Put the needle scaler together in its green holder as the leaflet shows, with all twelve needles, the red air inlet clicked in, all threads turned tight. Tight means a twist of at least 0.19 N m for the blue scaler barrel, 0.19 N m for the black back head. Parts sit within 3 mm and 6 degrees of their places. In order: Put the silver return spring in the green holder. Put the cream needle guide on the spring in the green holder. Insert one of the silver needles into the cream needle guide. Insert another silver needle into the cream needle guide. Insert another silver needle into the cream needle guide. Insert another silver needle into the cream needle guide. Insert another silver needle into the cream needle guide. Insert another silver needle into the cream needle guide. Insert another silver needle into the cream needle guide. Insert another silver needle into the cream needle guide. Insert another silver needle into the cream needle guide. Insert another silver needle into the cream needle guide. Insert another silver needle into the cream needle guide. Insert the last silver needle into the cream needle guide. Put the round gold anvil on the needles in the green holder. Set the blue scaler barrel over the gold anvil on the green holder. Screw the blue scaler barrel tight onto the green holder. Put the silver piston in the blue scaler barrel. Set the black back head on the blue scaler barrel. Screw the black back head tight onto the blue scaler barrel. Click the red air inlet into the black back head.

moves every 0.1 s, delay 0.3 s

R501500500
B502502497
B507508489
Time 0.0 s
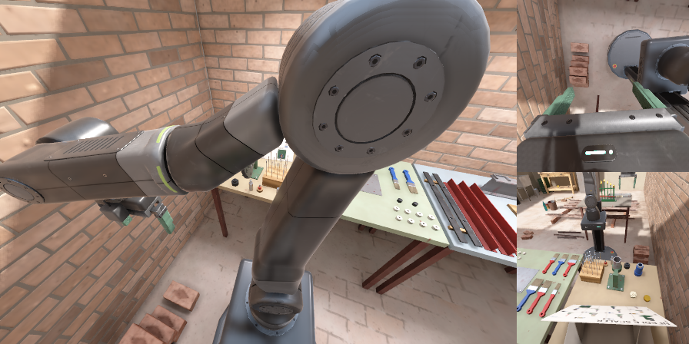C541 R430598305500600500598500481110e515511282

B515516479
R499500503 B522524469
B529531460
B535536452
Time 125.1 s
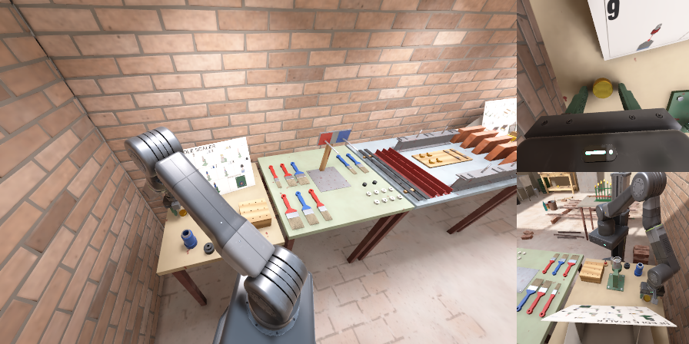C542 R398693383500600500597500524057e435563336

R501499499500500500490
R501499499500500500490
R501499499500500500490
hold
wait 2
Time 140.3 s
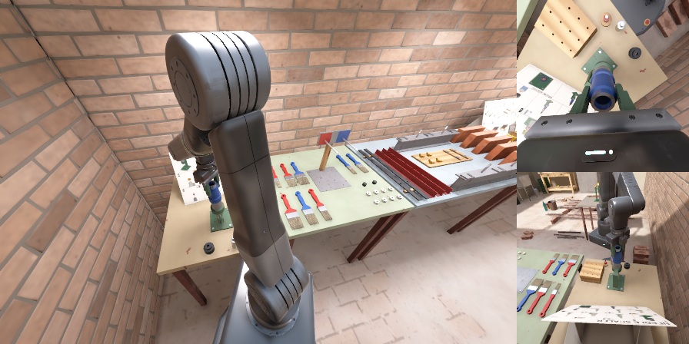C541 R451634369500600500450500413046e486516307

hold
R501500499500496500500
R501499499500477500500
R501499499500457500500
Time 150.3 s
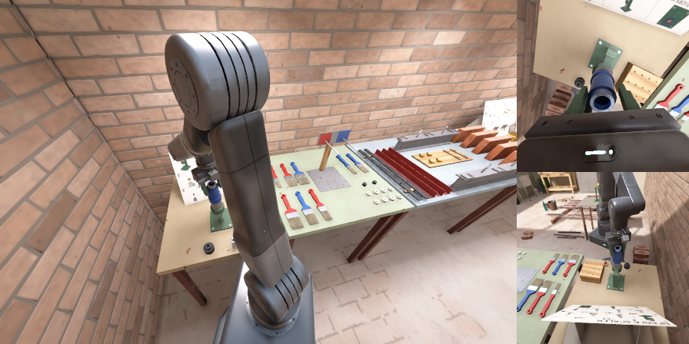C541 R451635369500600500566500575056e486516307

R501500499500446500500
R501500499500446500500
R501499499500446500500
R501499500500446500500
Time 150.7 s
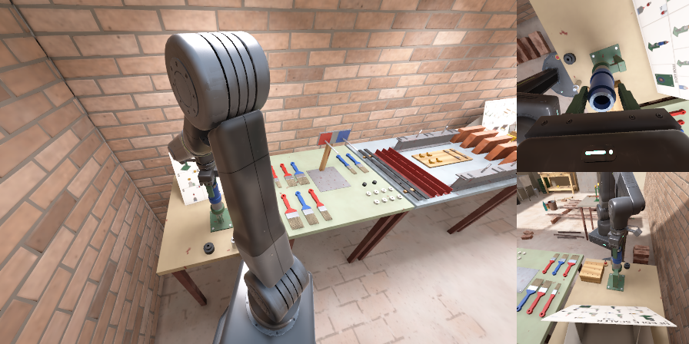C541 R451635369500600500489500599056e486516307

R501499500500446500500
R501500500500446500500
R501500499500446500500
R501499499500446500500
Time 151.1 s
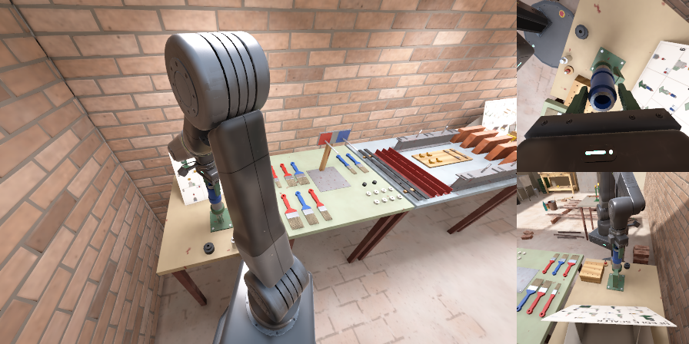C541 R451635369500600500420500560056e486516307

R501499499500450501500
R501499500499469501500
R501500500500489500500
hold
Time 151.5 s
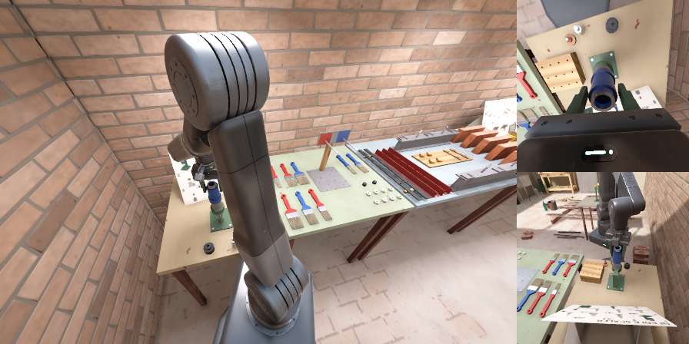C541 R451635369500600500402500482056e486516307

R501499499500500500496
R501499499
R501500499500500500496
hold
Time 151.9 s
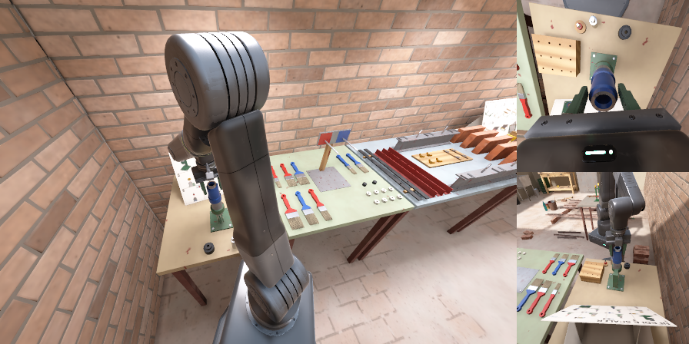C541 R451635369500600500410500455056e486516307

hold
R501499500500501500496
hold
R501499500500500500496
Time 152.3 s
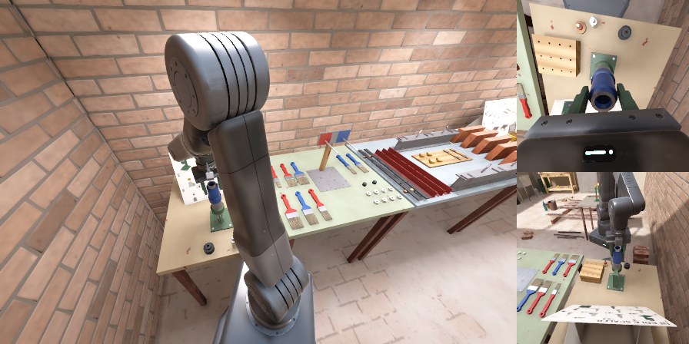C541 R451635369500600500411500455052e486516307

hold
R501500500500500500496
hold
R501500500500500500496
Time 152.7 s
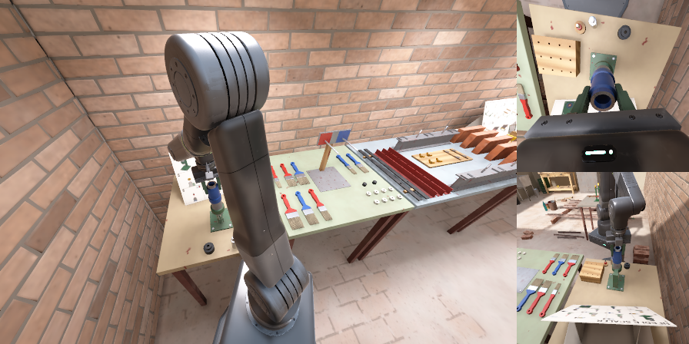C541 R451635369500600500410500456045e486516307

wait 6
R501500500500522500500
R501500500500545500500
R501500500500554500505
R501500500501554500500
R501500499501554499500
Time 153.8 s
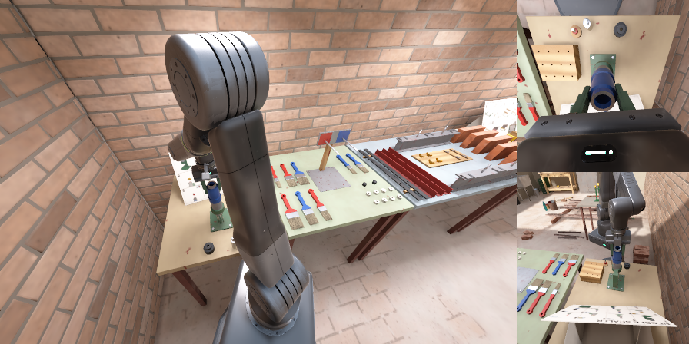C541 R451635369500600500403500478045e486516308

R501500499500554500500
R500500499500554500500
R500500500500554500500
R500500500500554500500
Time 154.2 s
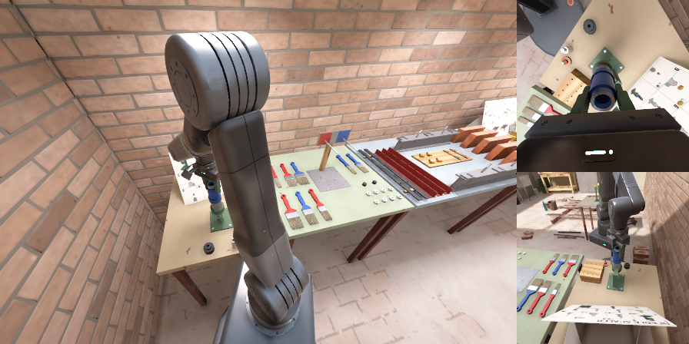C541 R451635369500600500417500556044e486516307

R500500500500554500500
R500500500500554500500
R500500501500554500500
R500500501500554500500
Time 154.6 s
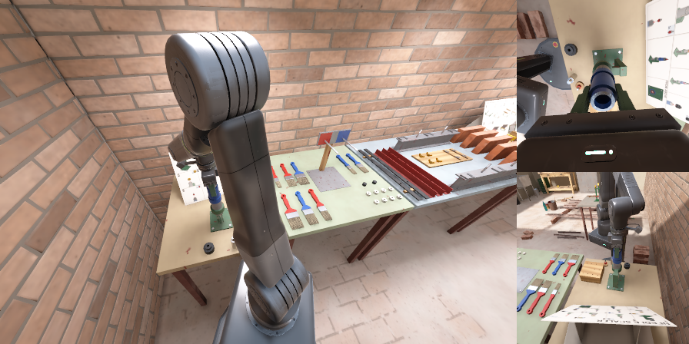C541 R451635369500600500484500599044e486516307

R500500501500554500500
R500500501500555500500
R501500501500555500505
R501500501500554500500
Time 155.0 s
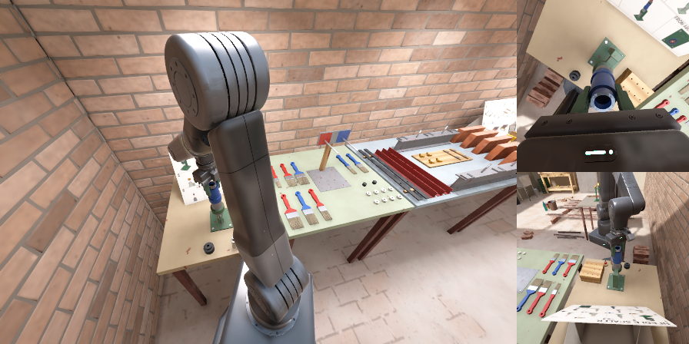C541 R451635369500600500561500579043e486516308

R501500501500554500500
R501500501500554500500
R501500501500554500500
R501500501500554499500
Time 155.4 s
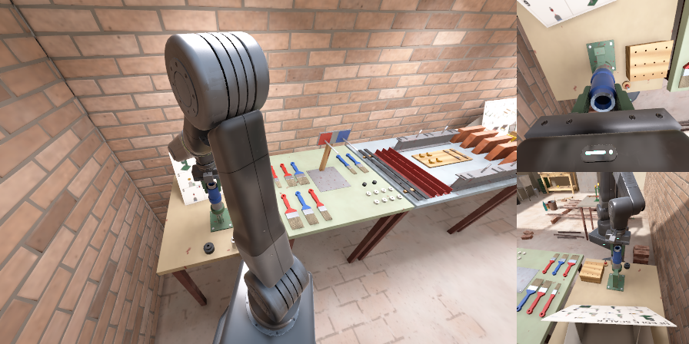C541 R451635369500600500600500509042e486516308

R501500501500554499500
R501500501500554499500
R501500501500554499500
R501500501500554499500
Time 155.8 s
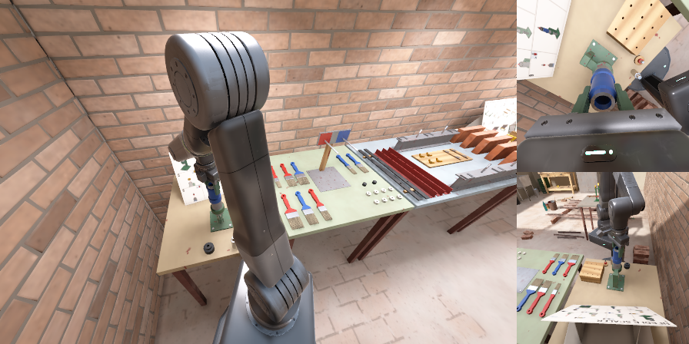C541 R451635369499600500575500433042e486516308

R501500501500554499500
R501500501500554499500
R501500501500551500514
R501499501500532500500
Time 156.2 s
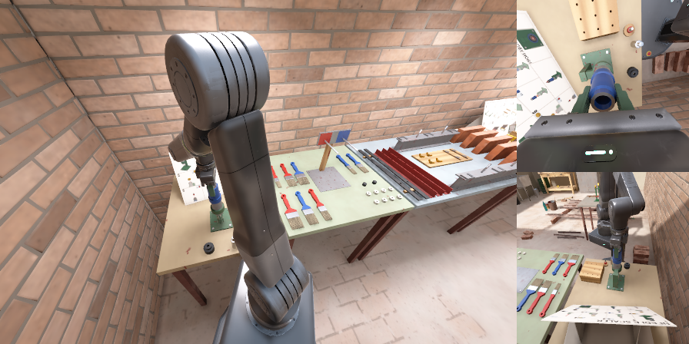C541 R451635369499600500502500400042e486516308

hold
hold
R501499500500500500500
R501500499
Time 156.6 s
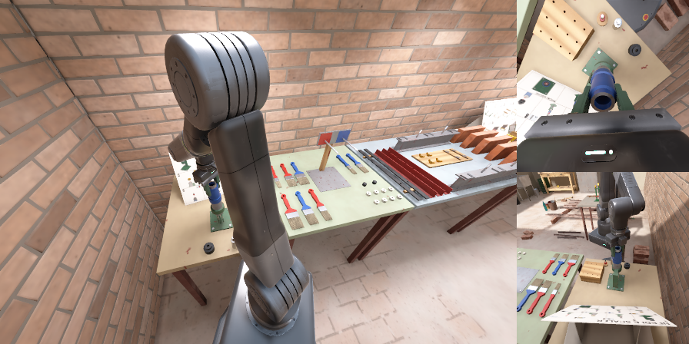C541 R451635369500600500446500416042e486516307

R501500499500496500500
R501500500500477500500
R501499500500457500500
R501499499500448500500
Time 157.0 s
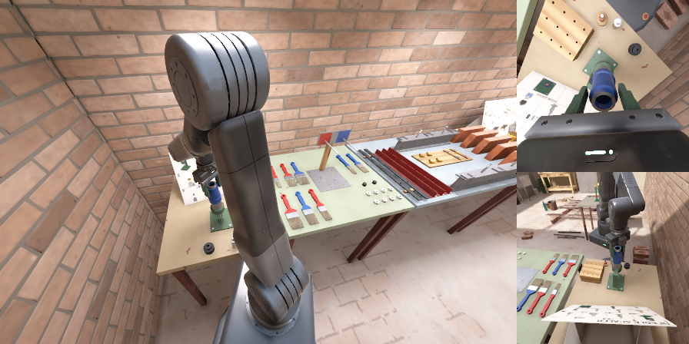C541 R451635369500600500447500415056e486516307

R501499499500446500500
R501500500500446500500
R500500500500446500500
R500500499499446500500
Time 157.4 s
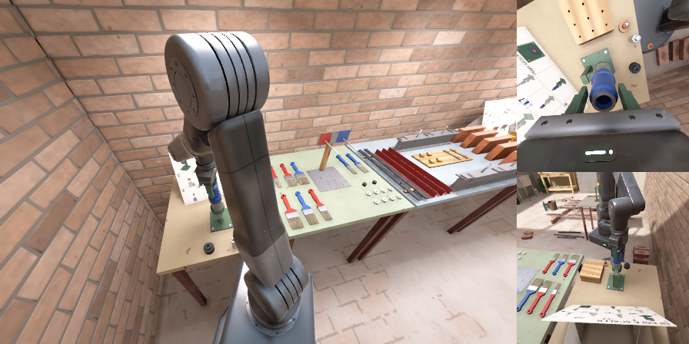C541 R451635369500600500507500400056e486516307

R501499499499446500500
R502499500500446500500
R501499499500446501500
R501500499500446500500
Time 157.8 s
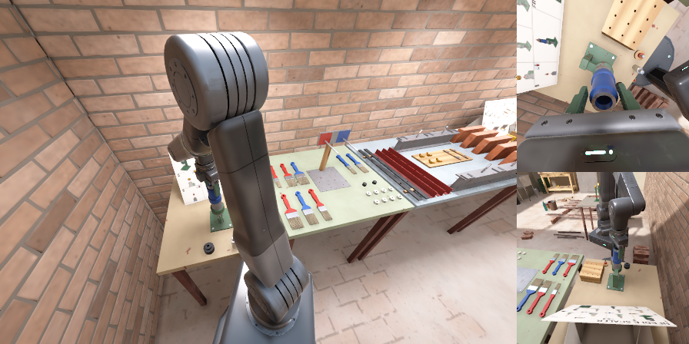C541 R451635369500600500578500437056e486516308

R501500500500446500500
R501500500500446500500
R501499499500446500500
R501499499500445500500
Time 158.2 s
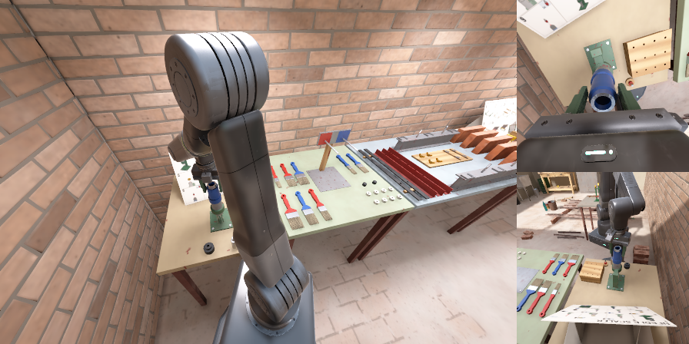C541 R451635369500600500599500514056e486516307

R501499499500445500500
R501500500500446500500
R501500500500446500500
R501499500500446500500
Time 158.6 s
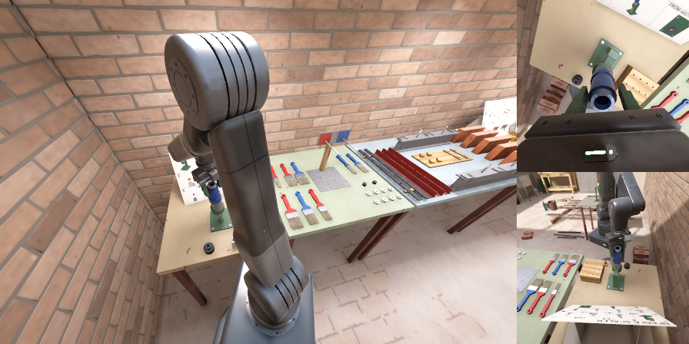C541 R451635369500600500557500582056e486516307

R501499499500446500500
R501499499499446500500
R501500499499446500500
R501500500500446501500
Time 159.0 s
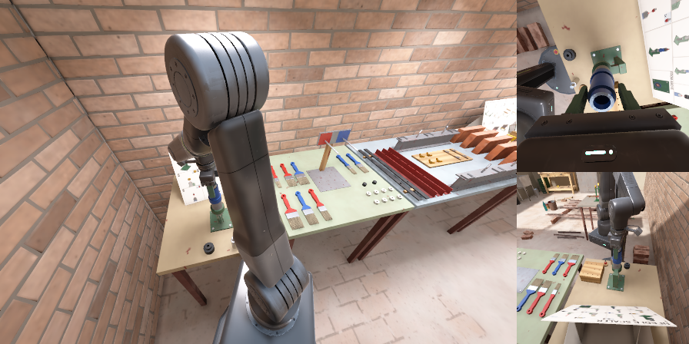C541 R451635369500600500478500598056e486516307

R501500500500446501500
R501499499500446500500
R501499499500446500500
R501499499500446500500
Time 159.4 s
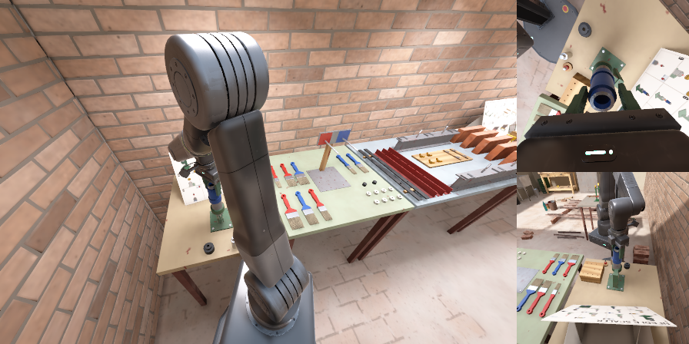C541 R451635369500600500414500551056e486516308

R501500500500450501500
R501500500500469501500
R501499499500489500500
R501499499
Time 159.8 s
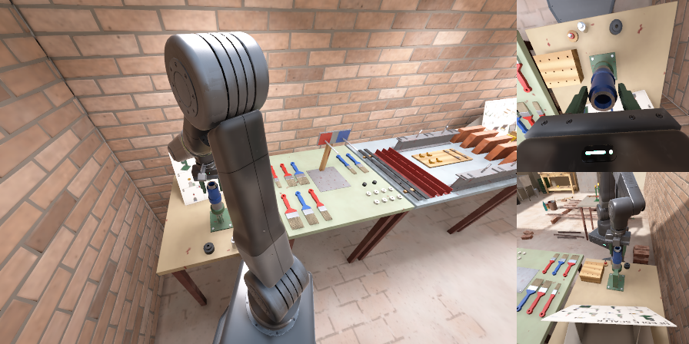C541 R451635369500600500404500473056e486516307

R501500500500500500496
R501500500
R500499499500500500496
hold
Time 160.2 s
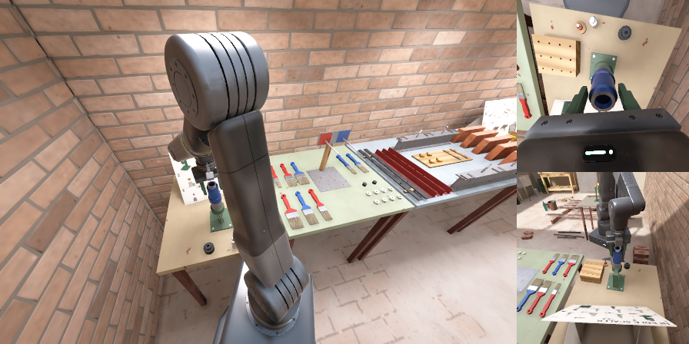C541 R451635369500600500411500455056e486516307

hold
R501500500500501500496
hold
R501500500500500500496
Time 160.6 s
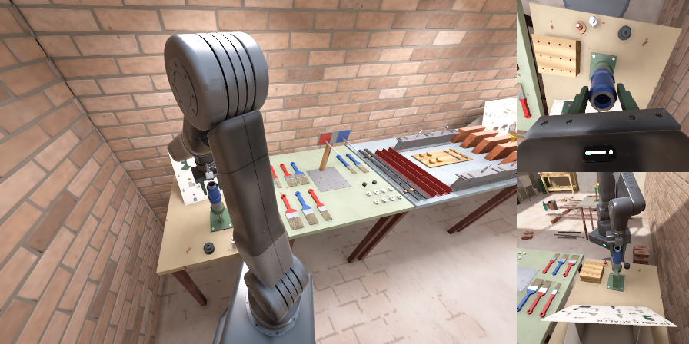C541 R451635369500600500411500455052e486516308

hold
R501499499500500500496
hold
hold
